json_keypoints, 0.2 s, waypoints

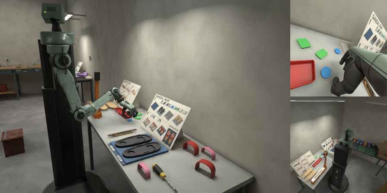R 69 507 43, -1 1 -100, 65 76 1, 33, tips 21 20 133, 21 92 134, 8 52 90, -13 48 79. Base. Camera 1456 -144 644, -84 48 -26, 50 87 1
{"arm": {"points": [69.9, 505.6, 162.9, 51.9, 487.0, 42.7, 86.6, 527.4, 43.0], "thumb": [21.0, 19.9, 132.8], "index": [21.0, 92.1, 134.2], "middle": [7.7, 52.3, 90.0], "ring": [-13.4, 48.5, 79.2]}, "base": [0.0, 0.0, 0.000]}

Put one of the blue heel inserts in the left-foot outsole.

{"arm": {"points": [43.6, 516.5, 149.7, 26.8, 496.6, 29.6, 61.0, 537.4, 29.8], "thumb": [21.1, 19.7, 132.8], "index": [20.4, 92.2, 134.4], "middle": [7.6, 52.3, 90.1], "ring": [-13.3, 48.5, 79.3]}}
